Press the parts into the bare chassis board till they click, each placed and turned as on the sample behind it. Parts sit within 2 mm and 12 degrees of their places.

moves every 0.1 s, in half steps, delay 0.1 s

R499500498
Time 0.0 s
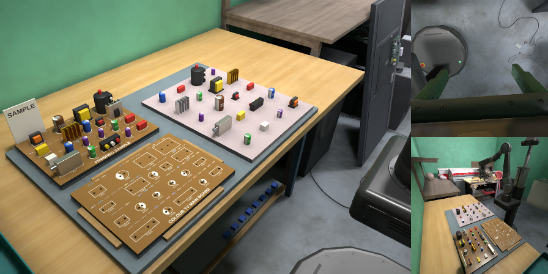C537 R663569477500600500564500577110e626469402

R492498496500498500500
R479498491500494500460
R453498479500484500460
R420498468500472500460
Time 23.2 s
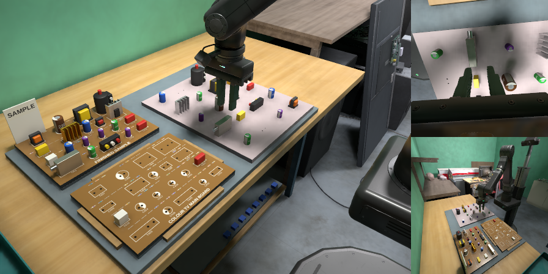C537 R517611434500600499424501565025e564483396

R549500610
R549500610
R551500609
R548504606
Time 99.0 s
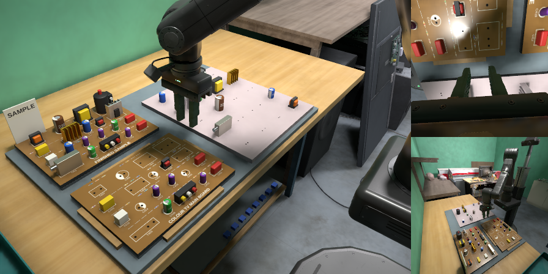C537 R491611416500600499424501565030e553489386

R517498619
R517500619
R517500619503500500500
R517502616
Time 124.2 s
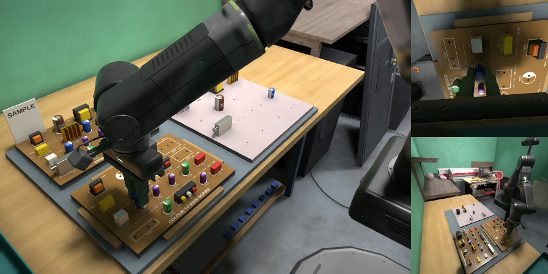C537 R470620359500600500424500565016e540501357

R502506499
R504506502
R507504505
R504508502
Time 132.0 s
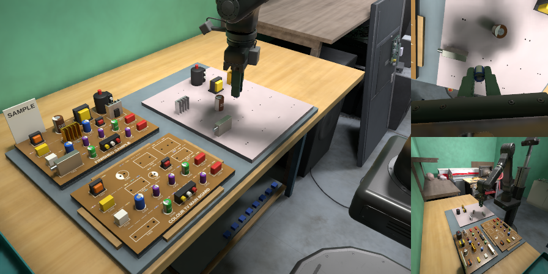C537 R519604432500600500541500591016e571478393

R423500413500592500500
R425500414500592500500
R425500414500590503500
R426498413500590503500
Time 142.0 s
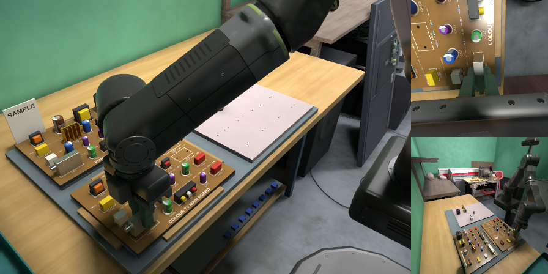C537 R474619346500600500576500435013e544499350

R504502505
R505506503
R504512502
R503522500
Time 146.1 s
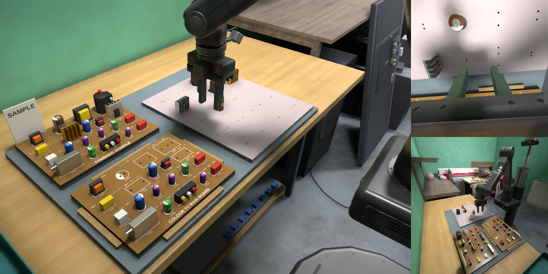C537 R506610434500600499576500435038e559486396

R528506573
R516514541
R507520515
R501514502
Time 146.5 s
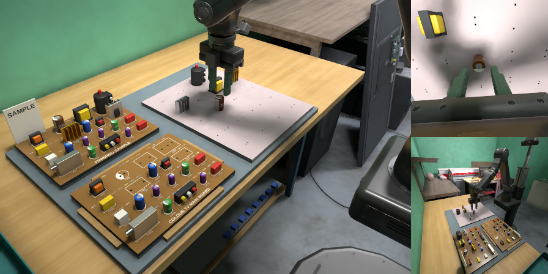C537 R512612450500600500576500435038e560488406

hold
hold
hold
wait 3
R500500497
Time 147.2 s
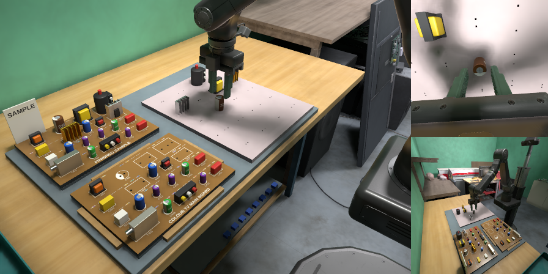C537 R512614451500600500576500435038e559489406

hold
R502498499
hold
R503500500
R503514500
R503526500
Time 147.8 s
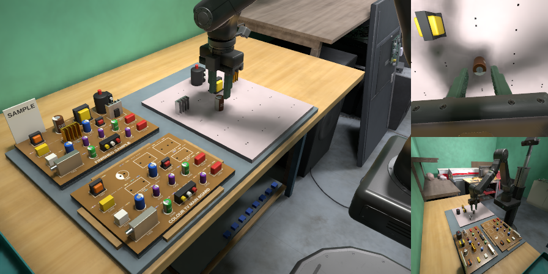C537 R512614450500600500576500435038e559489406

R502530499
R502526499
R502516499
R502508499500500500461
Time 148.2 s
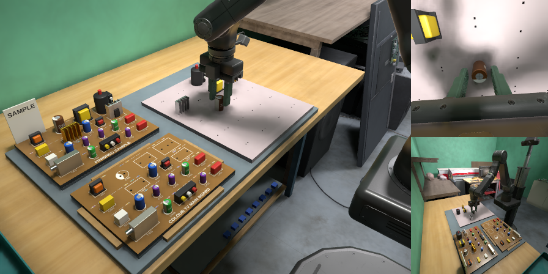C537 R512620450500600500576500435038e556492408

hold
hold
hold
hold
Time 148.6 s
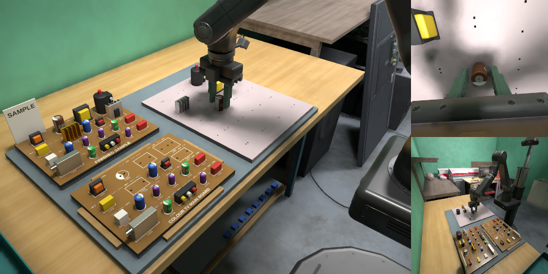C537 R512622450500600500576500435028e555493408

hold
R503494500
R503480500
R499466496
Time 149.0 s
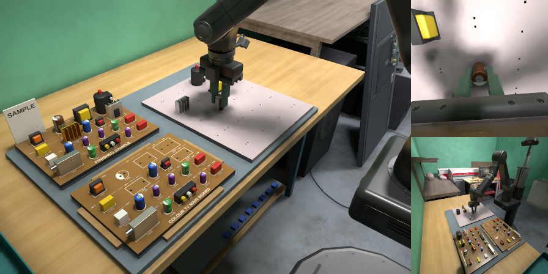C537 R512621450500600500576500435023e556493408

R486462480
R470466462
R449480433
R431494409
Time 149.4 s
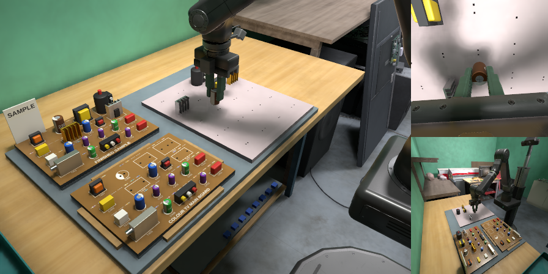C537 R507613444500600500576500435023e558489404

R422500398
R421500397
R421498397
R423498397
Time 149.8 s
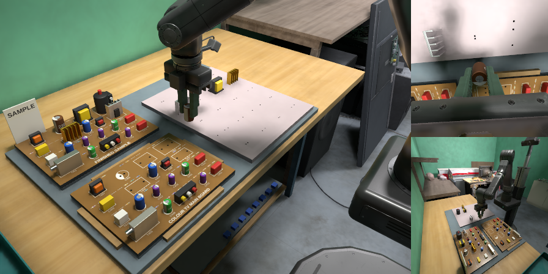C537 R489613422501600500576500435023e551491392

R422498398
R422498398
R422498398
R424498402
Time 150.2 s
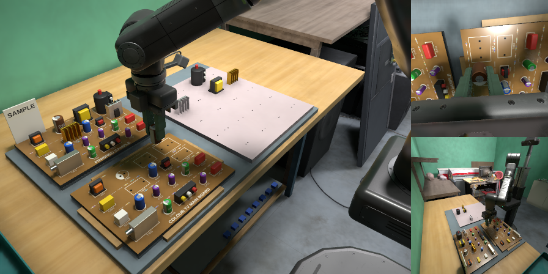C537 R471613399501600500576500435023e542497380

R435504414
R447510432
R470516462
R491522486
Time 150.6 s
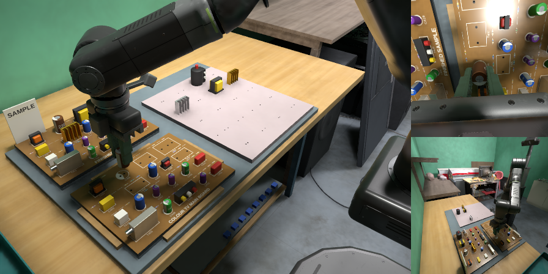C537 R457615382501600500576500435023e535505370

R502514499
hold
hold
hold
hold
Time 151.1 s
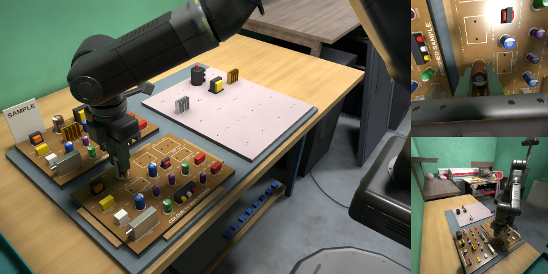C537 R457618381500600500576500435023e533508369

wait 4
R501502502
R500506500
R504504502
R505504503
R504508502
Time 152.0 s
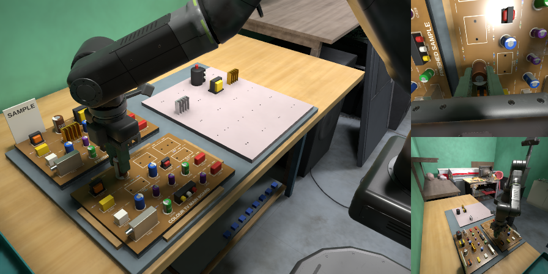C537 R457619381501600500576499435023e533508369

R503514500502500499500
R503524500
R503532500
R503528500
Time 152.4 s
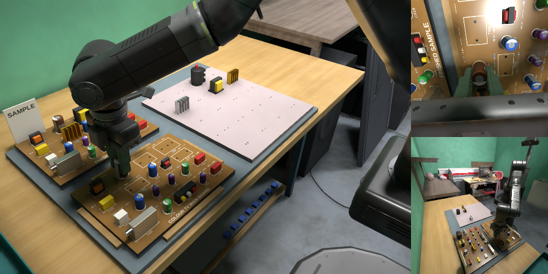C537 R457621381501600500576500435023e532509369

hold
hold
R503516500
R503504500
R503500500
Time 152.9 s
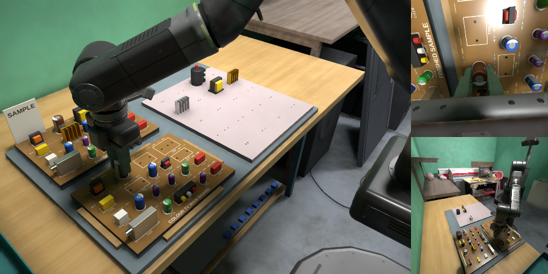C537 R457621381500600500576500435023e532509369

R503496500
R503494500
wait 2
R503496500500500500510
hold
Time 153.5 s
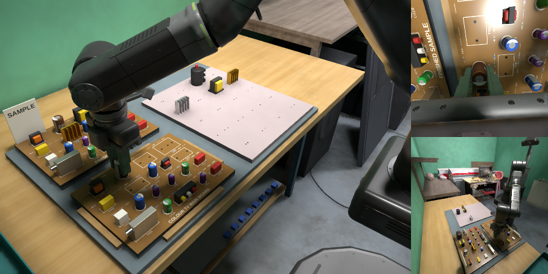C537 R457621381501600500576500435023e532509369

hold
hold
hold
R501498502
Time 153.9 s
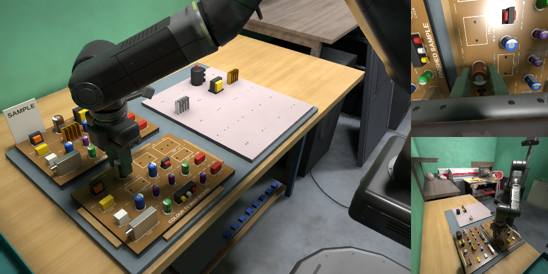C537 R457620381501600500576500435033e532509369

R501486502
R504468502
R511448517
R524438537500500500513
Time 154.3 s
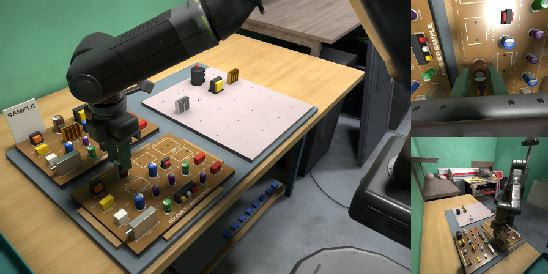C537 R457616382501600500576499435033e533507369

R540456569
R553482594
R559496607
R562498607
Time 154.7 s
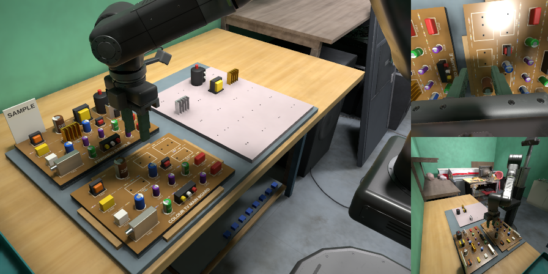C537 R466608399501600500576499435046e540499377

R562500607
R562498607
R562498607
R561498609
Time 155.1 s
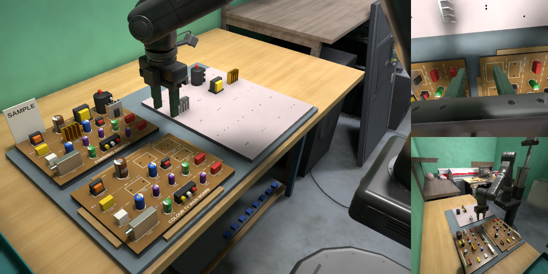C537 R480608423501600500576499435046e546495389

R562500610
R563500609500500500500
R562498607
R561498609501500502500
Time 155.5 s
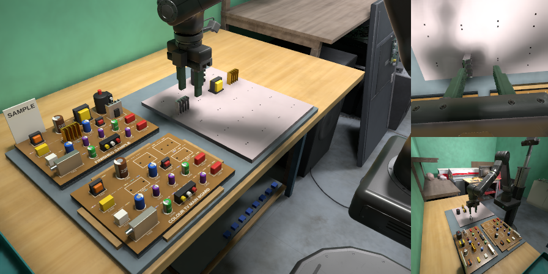C537 R493608447501600500576499435046e552493402

R561498609
R559500604
R551508588
R538518567500500500500
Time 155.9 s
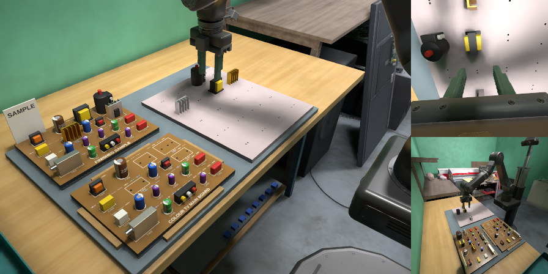C537 R506609471500600500576500435046e557495414

R523522536
R508522512
R503514500
R502504499
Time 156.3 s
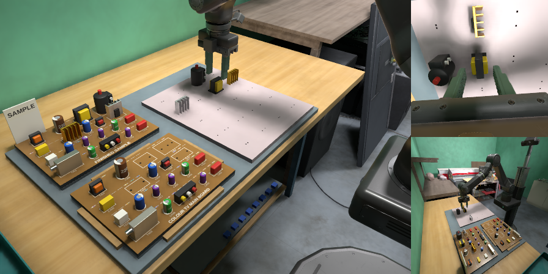C537 R510614478500600500576500435046e557498421

hold
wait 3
R500500497
hold
hold
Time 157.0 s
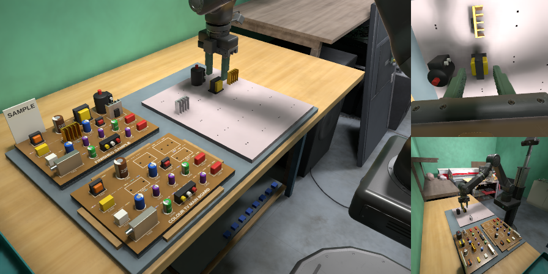C537 R510614478500600500576500435046e557498421

hold
R500514497
R500528497
R502532499
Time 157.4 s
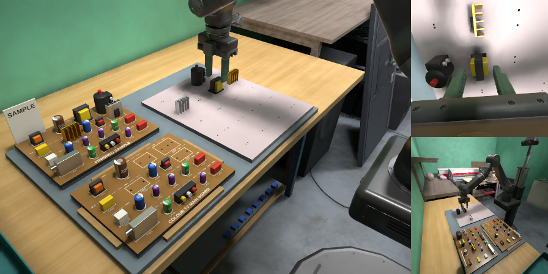C537 R510616477500600500576500435046e557499421

R501528502
R502518499
R502508499500500500460
R502500499500500500460
